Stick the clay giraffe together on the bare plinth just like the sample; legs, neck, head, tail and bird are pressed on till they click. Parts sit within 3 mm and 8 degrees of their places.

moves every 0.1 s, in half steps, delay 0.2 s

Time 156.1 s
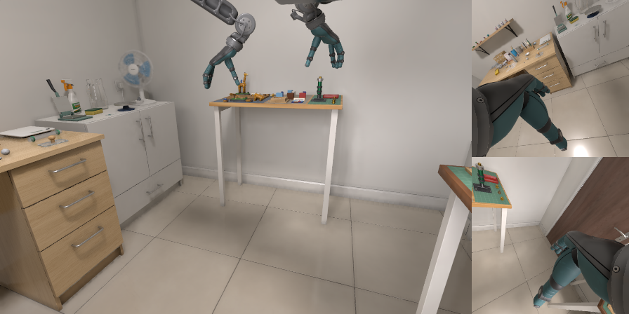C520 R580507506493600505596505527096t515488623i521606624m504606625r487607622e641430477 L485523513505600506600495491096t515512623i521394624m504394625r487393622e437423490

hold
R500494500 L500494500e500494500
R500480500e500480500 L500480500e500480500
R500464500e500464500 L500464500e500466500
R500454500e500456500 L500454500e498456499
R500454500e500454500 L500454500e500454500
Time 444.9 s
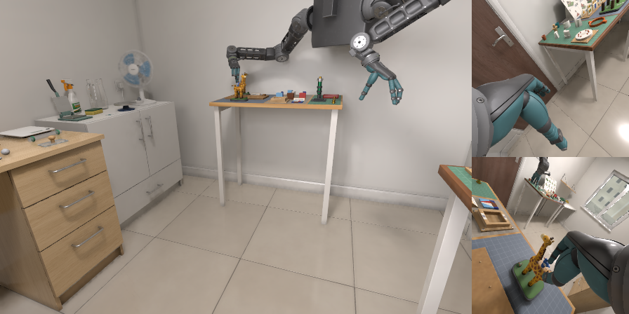C520 R501531702501599487514487402011t515528624i515565625m506543574r490540566e581489738 L633541497492600499427495569096t515512623i521394624m504394625r487393622e684440484

R498508499
hold
R500504500
hold
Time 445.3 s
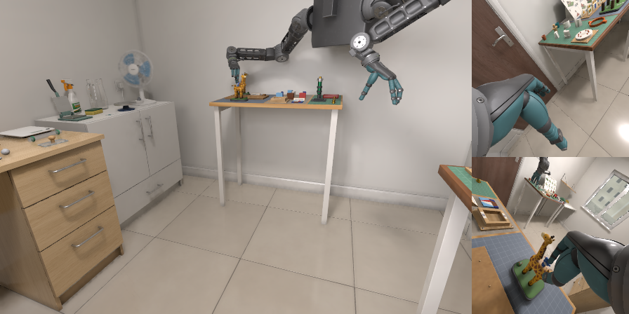C520 R500532702501599487514487402011t515528624i515565625m506543574r490540566e581490738 L633541497492600499427495569096t515512623i521394624m504394625r487393622e684440484

R502506501
hold
R502506501i499500501
hold
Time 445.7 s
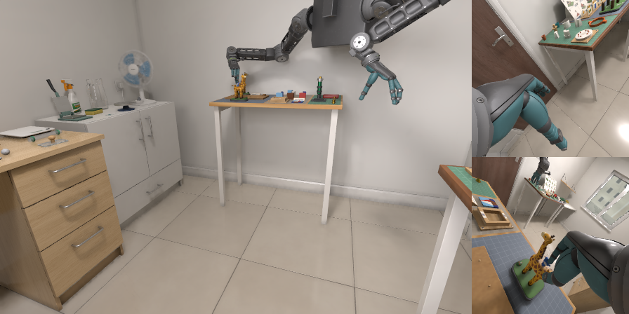C520 R500532702501599486514486402011t515528624i515565625m506543574r490540566e581490738 L633541497492600499427495569096t515512623i521394624m504394625r487393622e684440484

hold
hold
hold
hold
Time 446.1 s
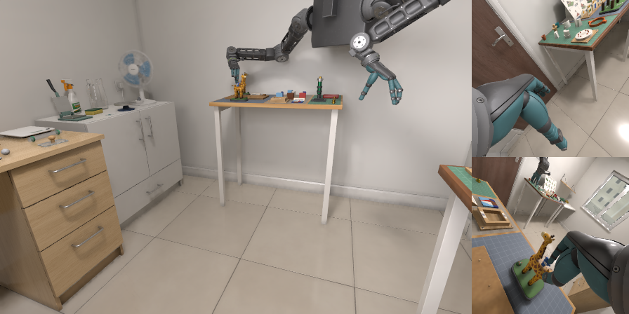C520 R500532702501599486514486402011t515528624i515565626m506543574r490540566e581490738 L633541497492600499427495569096t515512623i521394624m504394625r487393622e684440484

hold
R504510500
R505514503
R505516503i500500499
R506516501
R506518501
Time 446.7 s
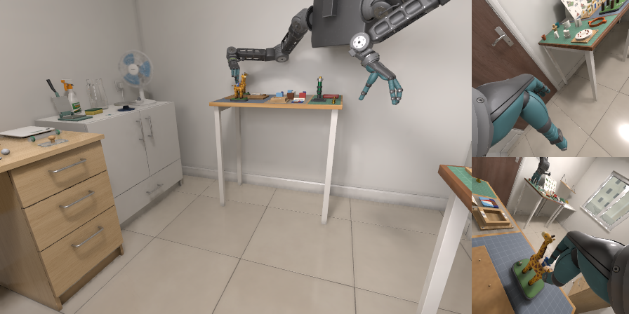C520 R500532703501599486514486402011t515528624i515566626m506543574r490540566e581490738 L632541498492600499427495569096t515512623i521394624m504394625r487393622e684440484

hold
R506518501i500498500
hold
R506514501
R504510500
R503508499i500497501
R503508499
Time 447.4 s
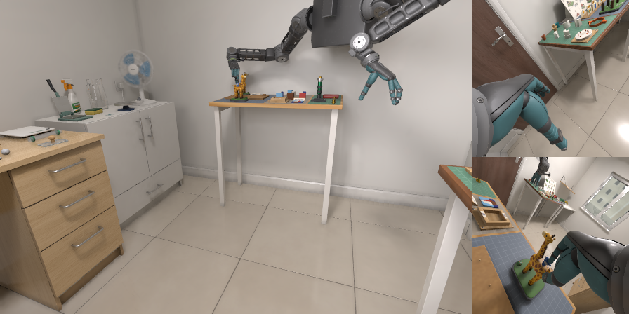C520 R500533703501599485514485402012t515528624i515567625m506543574r490540566e581490738 L632541498492600499427495569096t515512623i521394624m504394625r487393622e684440484

R503508499
Ri501497500
hold
hold
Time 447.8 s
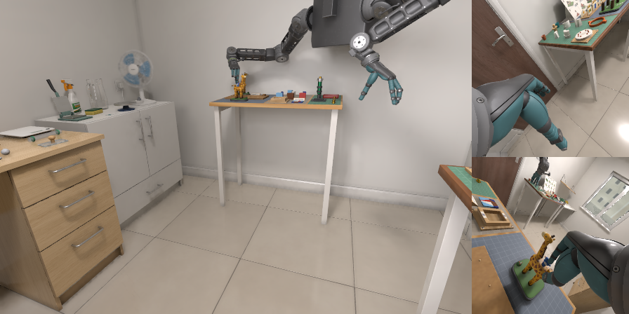C520 R500532703501599486514486402011t515528624i515565626m506543574r490540566e581490738 L633541497492600499427495569096t515512623i521394624m504394625r487393622e684440484

R503506499i500498499
R501502498
R498498499
R498490499
R497480501i500501500
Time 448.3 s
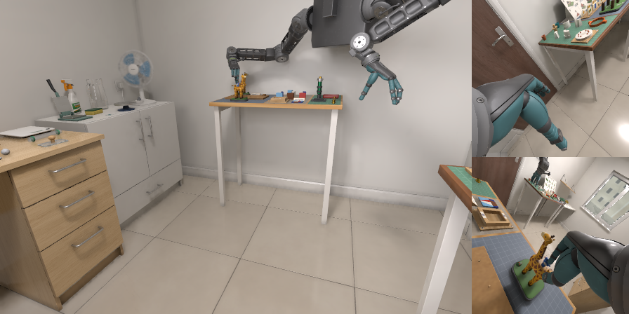C520 R500532702501599486514486402010t515528624i515564625m506543574r490540566e581490738 L633541497492600499427495569096t515512623i521394624m504394625r487393622e684440484

R497478501i500502500
R497484501
hold
hold
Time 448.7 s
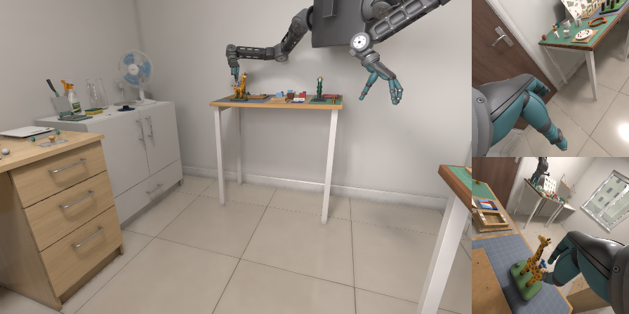C520 R500528702501599487514487402011t515528624i516564625m506543574r490540566e580489738 L633541497492600499427495569096t515512623i521394624m504394625r487393622e684440484

hold
R491494520t500488500i499513500
R482486540t500484500i499517500e484480507
R473476556i500514500e475474507
R471474564499500502500e469472505
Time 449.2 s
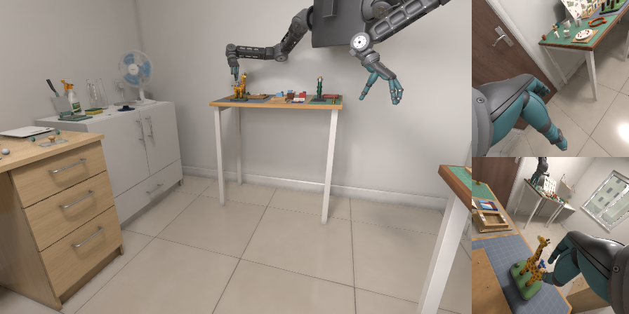C520 R499528704501599487514487402015t515526625i515568625m506543574r490540566e579489738 L633541497492600499427495569096t515512623i521394624m504394625r487393622e684440484

R468472565
R469474563
R474478554500500500500
R482484540
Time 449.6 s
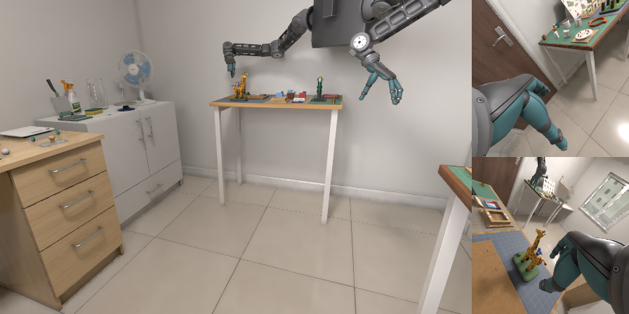C520 R493522717501599486514486402035t515513624i515581625m506543574r490540566e573482739 L633541497492600499427495569096t515512623i521394624m504394625r487393622e684441484

R490492522
R495498509
R499500502
hold
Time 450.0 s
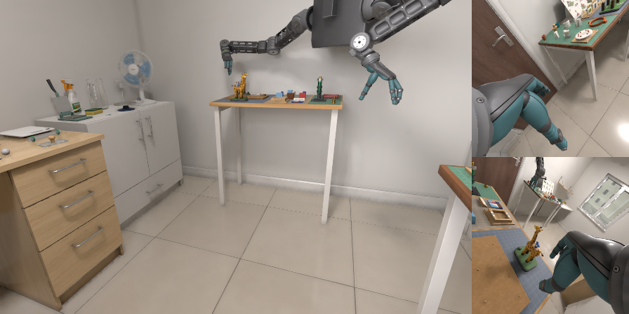C520 R488519726501599486514486402035t515512624i515581625m506543574r490540566e567477739 L633541497492600499427495569096t515512623i521394624m504394625r487393622e684441484

hold
hold
hold
hold
